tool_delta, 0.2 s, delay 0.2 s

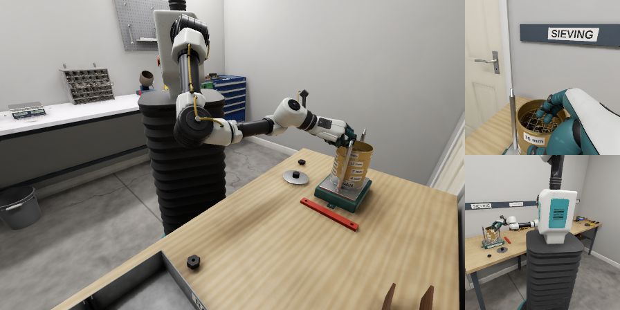R 374 282 668, 58 75 32, 73 -30 -61, 42, tips 15 17 124, 24 75 126, 6 73 125, -10 40 60, -22 40 55. Base. Camera 484, 0 45 89, 100 0 0

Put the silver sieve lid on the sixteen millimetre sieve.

R523483474507495496503t500500500i500502500m500503500r500501505l501499504 B500500500
